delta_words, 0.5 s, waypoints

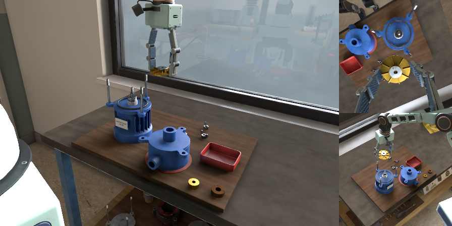R -16 188 743, 0 100 1, -73 -1 68, 79. Base. Camera 423, 2 42 91, 100 -4 0

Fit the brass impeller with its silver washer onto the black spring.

R left 87 up 12 near 41 ccw 12 close 10 B500500500
